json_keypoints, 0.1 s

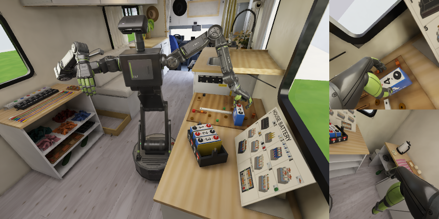R 379 -211 382, 0 -1 -100, 92 39 0, 96, tips 15 -12 123, 21 106 124, 4 106 125, -13 107 122, -28 104 102. L 220 681 141, 0 0 -100, -20 -98 0, 56, tips 15 -12 124, 23 -82 125, 7 -82 125, -10 -40 66, -21 -39 60. Base. Camera 1103 255 726, -82 -9 -56, -7 100 -7
{"right": {"points": [379.0, -210.5, 502.1, 326.1, -234.1, 382.1, 432.8, -188.7, 382.1], "thumb": [15.0, -12.1, 123.1], "index": [21.1, 105.7, 124.2], "middle": [4.0, 106.3, 125.3], "ring": [-12.5, 106.7, 121.6], "little": [-28.1, 104.4, 102.2]}, "left": {"points": [220.3, 680.6, 260.6, 212.3, 644.1, 140.4, 227.4, 718.1, 140.7], "thumb": [15.2, -11.7, 124.4], "index": [23.4, -82.2, 125.3], "middle": [6.6, -82.3, 125.1], "ring": [-9.9, -39.9, 66.2], "little": [-21.4, -39.1, 59.6]}, "base": [0.0, 0.0, 0.000]}

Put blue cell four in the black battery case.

{"right": {"points": [379.1, -210.2, 502.2, 326.0, -233.8, 382.2, 432.7, -188.4, 382.1], "thumb": [14.9, -12.0, 123.1]}, "left": {"points": [220.3, 680.8, 244.9, 212.3, 644.1, 124.7, 227.5, 718.6, 125.0], "thumb": [15.3, -11.4, 124.4], "index": [23.5, -82.7, 125.3], "middle": [6.6, -82.5, 125.1], "ring": [-10.0, -39.7, 65.7], "little": [-21.1, -39.3, 60.1]}, "base": [0.0, -0.1, 0.000]}
